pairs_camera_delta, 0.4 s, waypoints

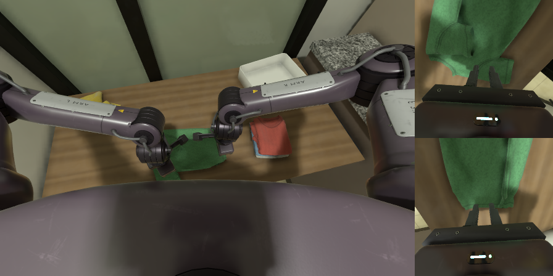R 51 28 663, -3 28 96, -19 -94 27, 24. L -156 96 630, -7 31 95, 51 83 -23, 24. Base. Head 0 64. Camera 672, 0 -43 -90

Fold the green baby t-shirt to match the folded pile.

R: position x=-4 y=+50 z=-24 rotation rx=-5.8 ry=-2.2 rz=-7.3 | L: position x=+0 y=+65 z=-32 rotation rx=-5.8 ry=+1.3 rz=-5.4 | base forward=+0 left=+0 turn_left=+0.0
